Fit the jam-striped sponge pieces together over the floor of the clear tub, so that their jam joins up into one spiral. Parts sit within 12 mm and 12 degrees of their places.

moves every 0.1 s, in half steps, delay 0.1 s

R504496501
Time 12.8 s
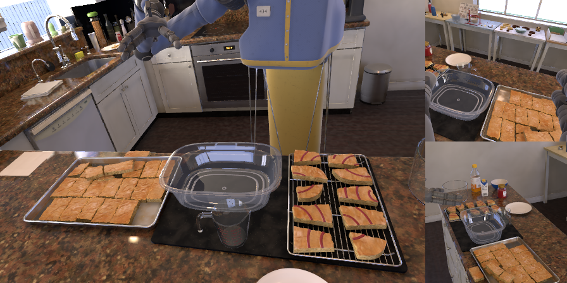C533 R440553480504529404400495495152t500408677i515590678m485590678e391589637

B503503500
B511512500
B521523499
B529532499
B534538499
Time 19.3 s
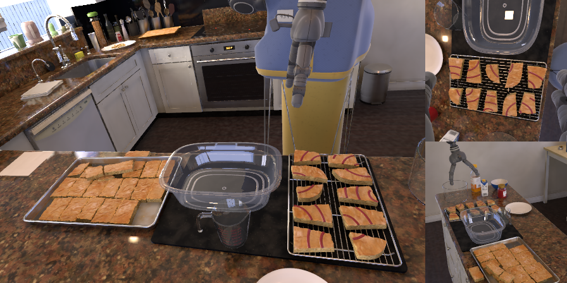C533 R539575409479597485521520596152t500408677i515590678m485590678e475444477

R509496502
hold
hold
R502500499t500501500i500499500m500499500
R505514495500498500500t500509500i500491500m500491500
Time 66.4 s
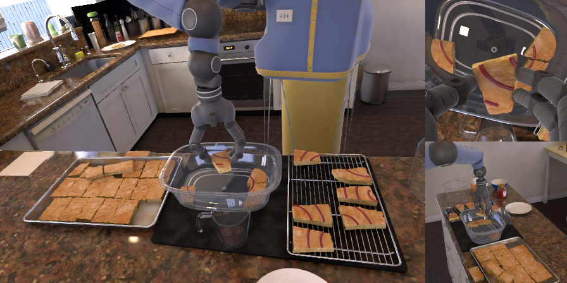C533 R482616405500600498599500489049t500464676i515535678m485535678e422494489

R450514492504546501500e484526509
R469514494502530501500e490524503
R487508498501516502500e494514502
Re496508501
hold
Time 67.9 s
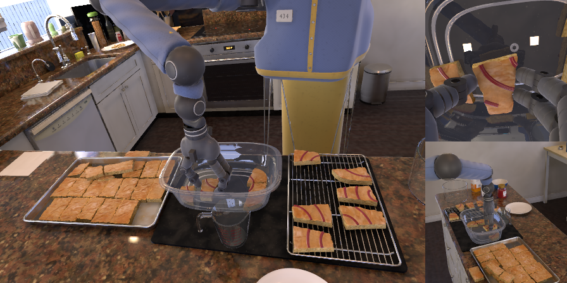C533 R474642403501600500593499462049t500464676i515535678m485535678e419511486

R502524501500500500500
R502510501t500501500m500499500
R504502501501500504500t500499500i500501500m500501500
R506494500504500513500t500498500i500503500m500502500
R508488498509500524500t500496500i500504500m500504500
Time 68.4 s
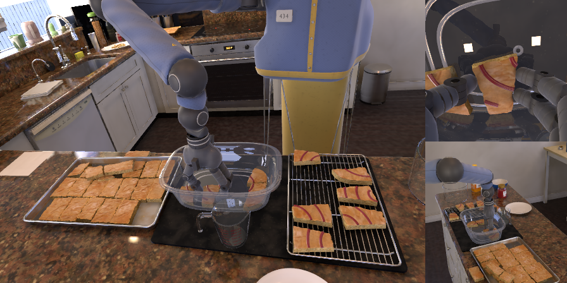C533 R474645403497600501593504462050t500463677i515535678m485536678e421513482

R510486497512500528500m500503500e569468428
R508486498511500524500e569458437
R492490502506500515500i500501500e548458463
R478494502e516476491
R474496503
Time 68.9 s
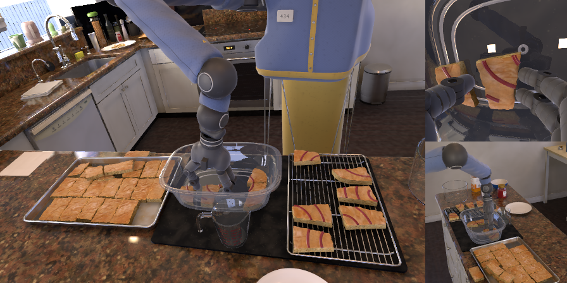C533 R472643403480598508590522463056t500460676i515539678m485539678e434503471

R478496502
R488498501
R496498499501500502500
hold
hold
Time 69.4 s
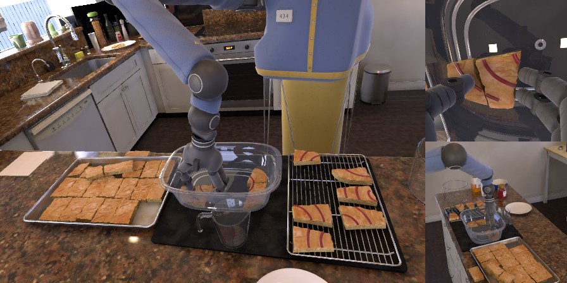C533 R468643403480598508590522463056t500460677i515539678m485539678e433503472

hold
hold
R505484503
R507470504
R511452503498500499500
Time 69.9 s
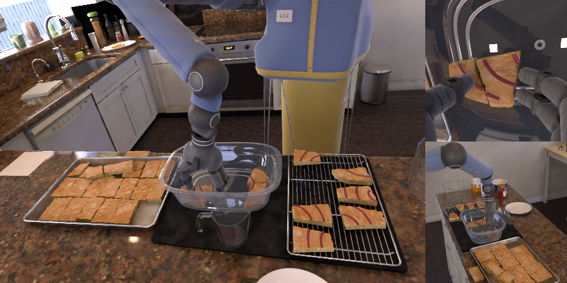C533 R468640403480598508590522463056t500460677i515539678m485539678e433501473

R518440499498498494500t500501500i500499500
R529428500498490494500e502458516
R546426501499480496500
R575436499496470495500
R600452501490460495500
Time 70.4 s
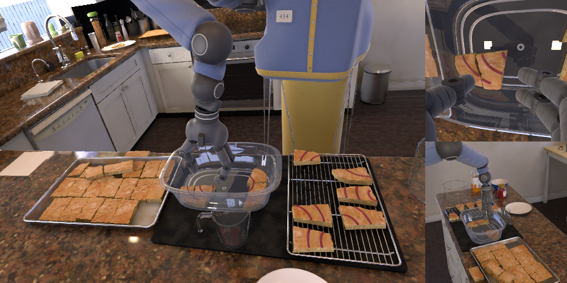C533 R480623403483599503596517476055t500460677i515538678m485539678e434489477

R605470503484454494500e505480505
R597480504481454493500e496488509
R592486503479454491500e489498512
R590492503479452493500e488502510
R592494503482452497500
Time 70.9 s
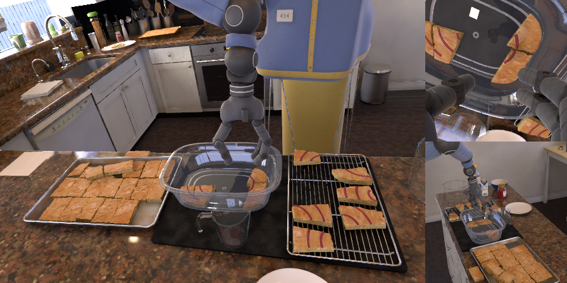C533 R506617403492598480598511518055t500461677i515538678m485539678e435485478

R598496501487450499500
R600498501493448504500
R599498499498448509500e550492457
R601498498501448510500e561488451
R600500501502448508500e562496453
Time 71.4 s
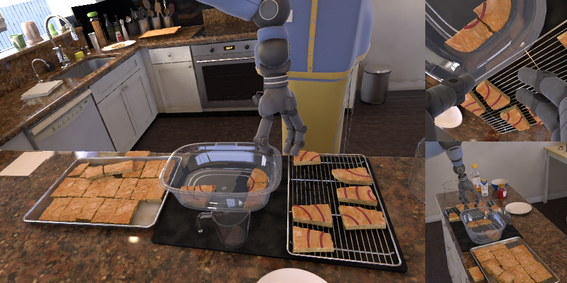C533 R533617403500596473576518562055t500461677i515538678m485539678e448483467

R598504501507450509500e563498453
R599506499513450509500e576500447
R599508497521452507500e586504444
R603512496523454508500e596506441
R603524497523456506500e604516441
